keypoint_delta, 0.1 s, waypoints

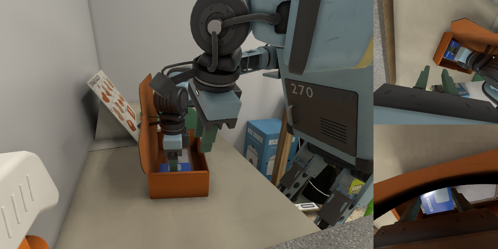R -39 333 479, 1 100 -1, -4 1 100, 73. L 30 166 335, -9 94 32, -23 -34 91, 31. Base. Camera 377, 0 38 93, 100 1 0

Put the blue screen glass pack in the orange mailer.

R499498500501500489500500511 L500500500500500501500500501 B500500500
